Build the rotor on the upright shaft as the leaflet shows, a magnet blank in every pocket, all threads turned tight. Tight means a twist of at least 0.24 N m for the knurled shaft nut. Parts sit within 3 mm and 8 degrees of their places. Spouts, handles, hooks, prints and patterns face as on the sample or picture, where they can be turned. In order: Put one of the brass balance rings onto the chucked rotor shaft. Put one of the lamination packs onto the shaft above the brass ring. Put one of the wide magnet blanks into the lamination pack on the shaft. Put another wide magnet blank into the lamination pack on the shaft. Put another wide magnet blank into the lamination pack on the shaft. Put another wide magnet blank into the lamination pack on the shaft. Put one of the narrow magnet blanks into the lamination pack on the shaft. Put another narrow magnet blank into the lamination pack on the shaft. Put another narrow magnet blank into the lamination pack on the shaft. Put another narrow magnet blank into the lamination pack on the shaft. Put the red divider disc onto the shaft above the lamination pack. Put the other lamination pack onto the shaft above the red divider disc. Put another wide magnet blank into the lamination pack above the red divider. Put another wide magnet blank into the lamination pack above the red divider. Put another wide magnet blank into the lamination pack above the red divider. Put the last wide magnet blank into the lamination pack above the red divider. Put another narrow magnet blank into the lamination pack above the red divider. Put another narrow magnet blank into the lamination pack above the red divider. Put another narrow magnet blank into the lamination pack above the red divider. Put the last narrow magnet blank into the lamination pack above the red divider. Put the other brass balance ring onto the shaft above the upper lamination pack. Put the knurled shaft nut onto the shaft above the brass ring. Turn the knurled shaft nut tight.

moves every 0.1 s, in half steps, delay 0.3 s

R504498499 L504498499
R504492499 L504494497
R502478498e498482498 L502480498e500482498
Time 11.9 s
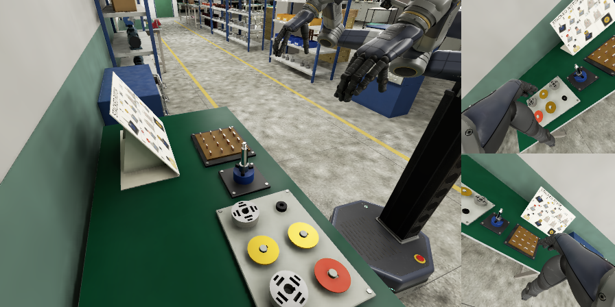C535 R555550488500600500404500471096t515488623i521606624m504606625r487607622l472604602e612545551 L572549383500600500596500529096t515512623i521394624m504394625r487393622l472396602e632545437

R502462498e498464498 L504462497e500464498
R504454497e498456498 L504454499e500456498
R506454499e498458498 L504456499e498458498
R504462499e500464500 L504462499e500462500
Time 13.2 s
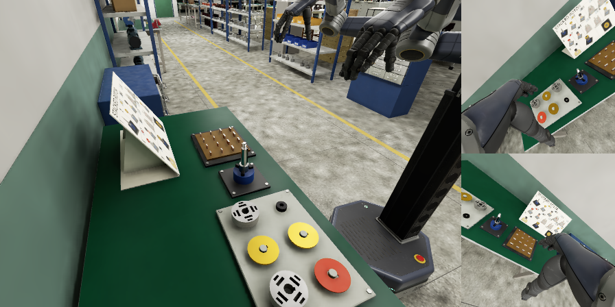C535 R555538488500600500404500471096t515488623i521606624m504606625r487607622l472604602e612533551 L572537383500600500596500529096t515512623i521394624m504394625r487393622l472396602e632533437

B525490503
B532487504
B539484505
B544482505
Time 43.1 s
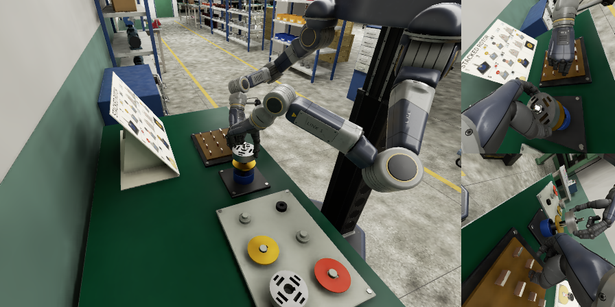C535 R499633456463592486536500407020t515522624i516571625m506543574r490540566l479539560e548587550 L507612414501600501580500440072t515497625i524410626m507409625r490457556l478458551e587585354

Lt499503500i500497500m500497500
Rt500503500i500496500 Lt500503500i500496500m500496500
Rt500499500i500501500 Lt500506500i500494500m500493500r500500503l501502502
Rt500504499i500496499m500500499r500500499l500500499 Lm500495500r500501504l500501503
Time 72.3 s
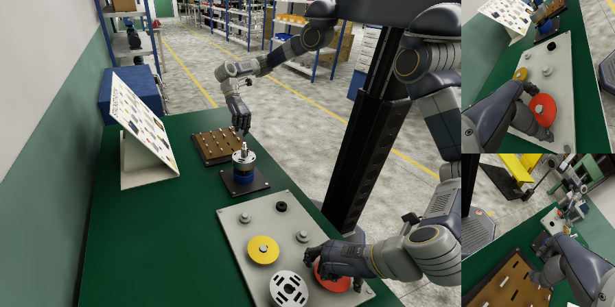C535 R506620461493599491554496416020t515523624i515571625m507543574r490540566l479539560e536579548 L555637323500600500581500441091t515507625i524400626m506400625r490460566l478461560e633591353

R500528514503510495500
R503514504
R500504500
hold
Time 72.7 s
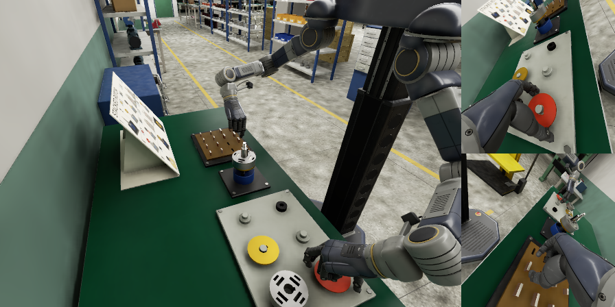C535 R504628472499600499538499408020t515523624i515571625m507543574r490540566l479539560e543580552 L555637324500600500581500441091t515507625i524400626m506400625r490460566l478461560e633591353

hold
R502498502
hold
hold
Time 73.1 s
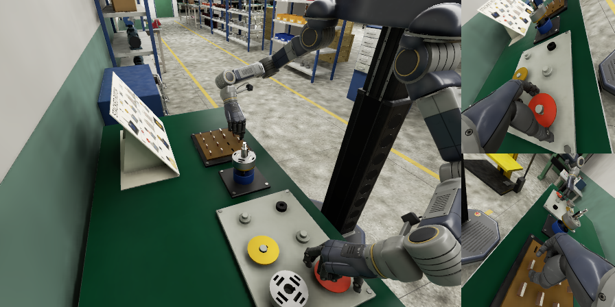C535 R504631472500600500536500407020t515523624i515571625m507543574r490540566l479539560e543581552 L555637323500600500581500441091t515507625i524400626m506400625r490460566l478461560e633591353

hold
R500514502
R500526502t500503500i500495500
R502524502t500504500
R502516500t500504500i500494500
R502508500t500504500i500495500
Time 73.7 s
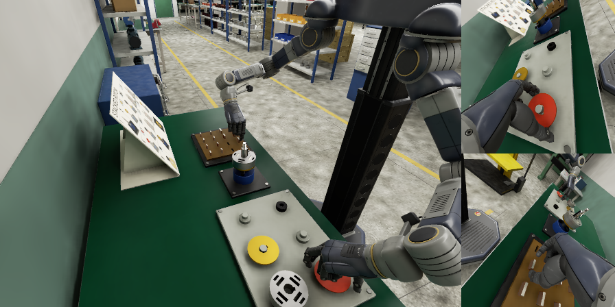C535 R504632473500600500536500407020t515523624i515571625m507543574r490540566l479539560e543582552 L555637323500600500581500441091t515507625i524400626m506400625r490460566l478461560e633591353

Rt500504500
Ri500496499
R500500502t501508498i502491497m500500498r500500498l500500498
Rt501513496i502485495m500500497r500500497
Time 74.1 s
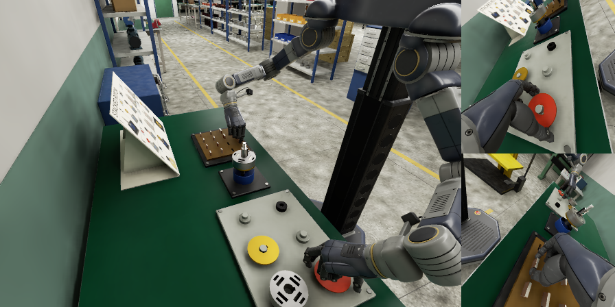C535 R504636472500600500536500407011t515528624i515564626m507543574r490540566l479539560e544583551 L555637323500600500581500441091t515507625i524400626m506400625r490460566l478461560e633591353

R500498502t501514496m500500497r500500497l501500497
R502488502t501514496i502485496m500500497r500500497
R502474502t501514496m500500497r500500497l501501497
R502458500502498500500m500500497r500500497e483478507
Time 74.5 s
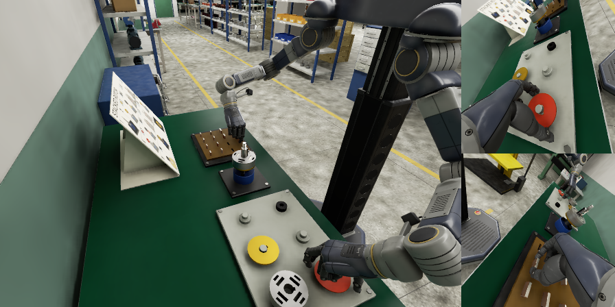C535 R504636472500600500536500407008t515530624i515563625m507543571r490540564l479539558e544583551 L555637323500600500581500441091t515507625i524400626m506400625r490460566l478461560e633591353

R501444494500492500500t501512497i502488496m500500497r500500497l500500498e472470505
R501426480500484500500t501508498i502491497m500500497r500501497l500500498e456464493
R502416463500478500500t500506498i501494498m500500497l500500498e442460479
R503416447500476500500t500504499i500496499m500501498l500501499e431458465
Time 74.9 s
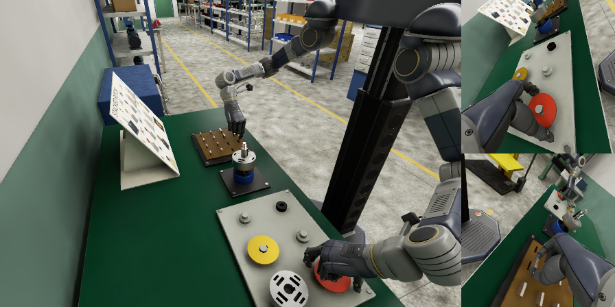C535 R504629472500600500537500407008t515529624i515562625m507544568r490540560l479540554e543581552 L555637324500600500581500441091t515507625i524400626m506400625r490460566l478461560e633591353

R503422435500476500500m499501500r500501500e427458451
R502428427500476500500t501509498i501492498e427458439
R503432422500476500500i501491497m500500499r499501499l500501499e431458428
R503440418500476500500t501510498e438460421
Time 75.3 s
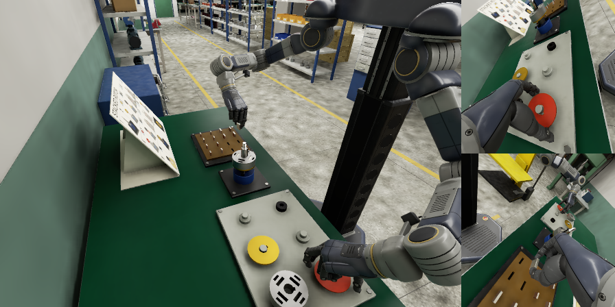C535 R504612463500600500552500414010t515528624i515563625m507544564r490541558l479540552e531573548 L555637324500600500581500441091t515507625i524400626m506400625r490460566l478461560e633591353

R502446415500476500500t501509498r500501499e445462412
R503454410498474500500t501511497i502490497m500501499r500501499e451462403
R503464406498474500500i502489497e460462397
R502478404500476500500e471468389
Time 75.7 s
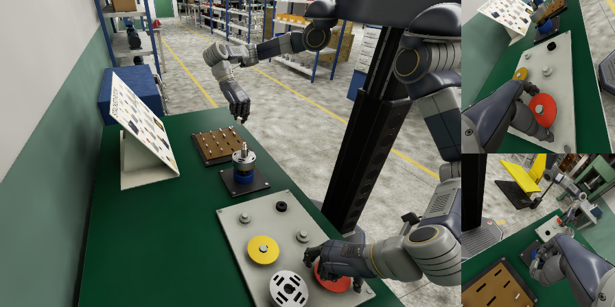C535 R505598445500600501567501425009t515529624i515562625m507544564r490542557l478542552e516563533 L555637323500600500581500441091t515507625i524400626m506400625r490460566l478461560e633591353

R502494404500476500500t501511497e482474383
R503522410498476500500
R503548422498476500500t501510497i501490497
R504568449498478500500t501509498l500500499
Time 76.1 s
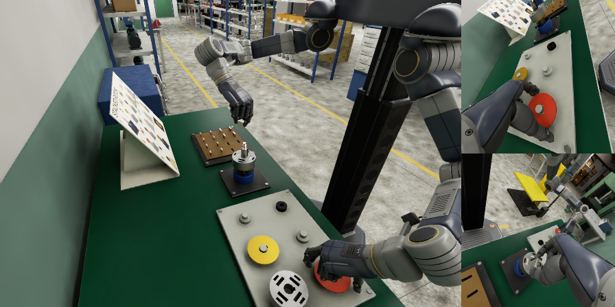C535 R505591424500600501580500439010t515530624i516563625m507545563r490543556l478542551e507555511 L555637323500600500581500441091t515507625i524400626m506400625r490460566l478461560e633591353

R502574473500480502500
R501562492500486502500
R500544500498492500500i501491498e508512485
R501522504t501509498
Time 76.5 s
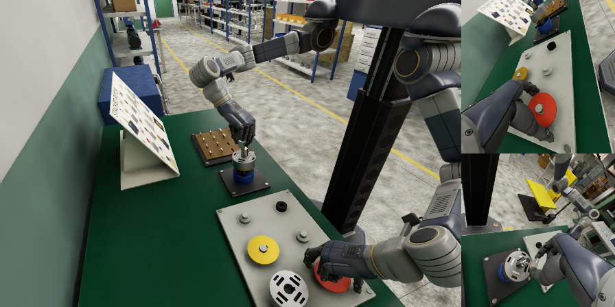C535 R505603409501600501589500454010t515529624i515563625m507545563r490543556l478542551e508556489 L555637323500600500581500441091t515507625i524400626m506400625r490460566l478461560e633591353

Rt501508498
Rt501506498i501493498l501500501
R500498502500500502500t501505499i501495499m500499502r500500501l501500502
Rt500503499i500496499m500499503r500499503l501499503
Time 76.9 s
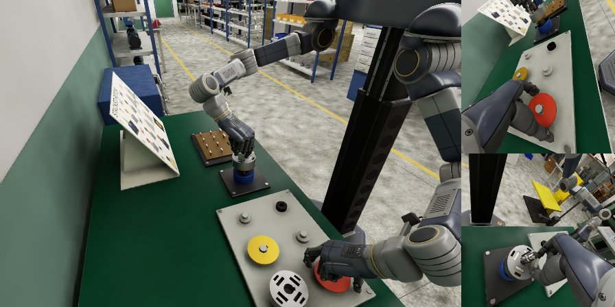C535 R505611408501600500591500459010t515529624i515563626m507545563r490543556l478542551e510559485 L555637323500600500581500441091t515507625i524400626m506400625r490460566l478461560e633591353

Rm500499504r500499503
R503498504i501497499m500499504r500499503l500499503
Ri501496499r500499502
Rt500507499i501494498
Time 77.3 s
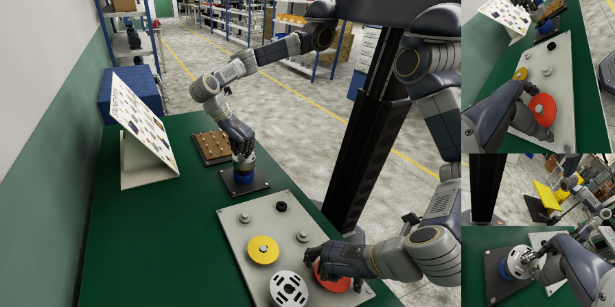C535 R505611408500600500591500459010t516529624i515563626m507544565r490542558l479541553e510559485 L555637323500600500581500441091t515507625i524400626m506400625r490460566l478461560e633591353

Rt501510498i501490497m500501499r500500499l501500499
Rt501512497i501488496m500500497r500501497l501501498
hold
R502500502498500498500t501511497i502490497m500500497r500501497l500501498
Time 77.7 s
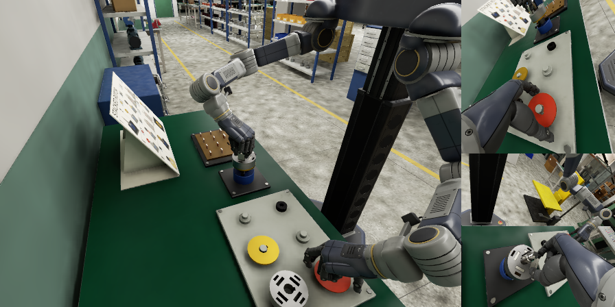C535 R505611409500600500591500459009t515529624i516563626m507543568r490541561l478540555e510559485 L555637323500600500581500441091t515507625i524400626m506400625r490460566l478461560e633591353

R502500502496500499500t501510497l500501498
R503502504
R503502504m500501499
R503506504t501512497i501489497r500501499
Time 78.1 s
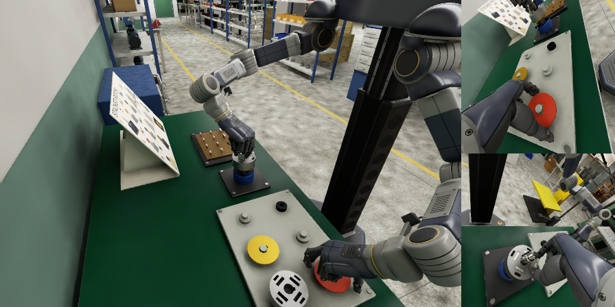C535 R505611408500600500591500459009t515529624i515562625m507543565r490542558l479541553e510559485 L555637323500600500581500441091t515507625i524400626m506400625r490460566l478461560e633591353

R500506502t501513497i501488497
R500504502
Rt501511497
Rt501508498i502491497m500500499
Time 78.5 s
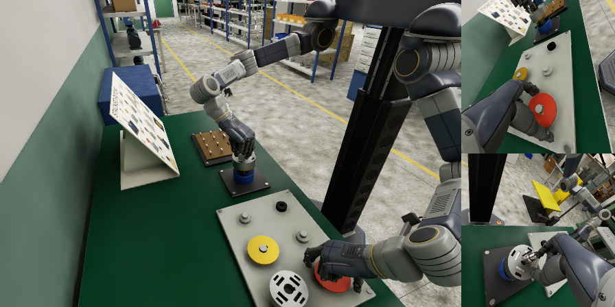C535 R505612408500600499591499459009t515530624i515563625m507545563r490543556l478542551e510560486 L555637323500600500581500441091t515507625i524400626m506400625r490460566l478461560e633591353

Rt500505499i501493498m499500500
Rt500503499i500495498m500500502r500499501l500499501
R503502504i500496499m500499504r500498503l500499502
R503504504t500503499i500497499m500500502r500499502
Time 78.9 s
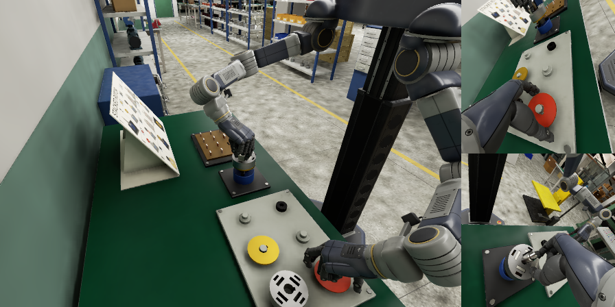C535 R505613408500600499591499459009t516530624i516563626m507545563r490543556l478542551e510560486 L555637323500600500581500441091t515507625i524400626m506400625r490460566l478461560e633591353

R503504504t500501500i500499500m500500499r500501499l500501500
Rt500499500i500501500l500501499
R500500502t500498500i500502500m500500498
Rt500497500i500503500l500500499
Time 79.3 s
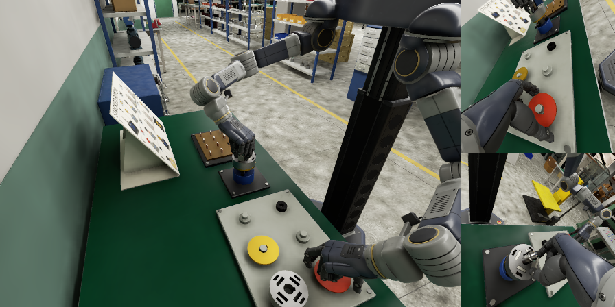C535 R505613408500600499591499459010t515528624i515563625m507544565r490542558l478541553e510561486 L555637323500600500581500441091t515507625i524400626m506400625r490460566l478461560e633591353

Rt500496500i500504500
Rt500496500i500506500m500498503r500498503l500500501
Rm500500506r500497504l501497503
Rm500501507r500497504l501499503
